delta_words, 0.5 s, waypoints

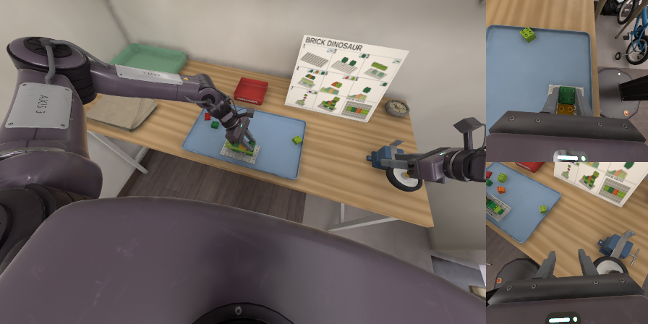R 448 426 230, -20 82 54, 94 0 35, 44. L 32 556 374, 54 82 -19, -32 0 -95, 30. Camera 635, 0 89 47, 100 0 0

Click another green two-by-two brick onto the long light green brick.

R right 0 tipaway 0 L left 3 down 7 away 2 ccw 1 close 30
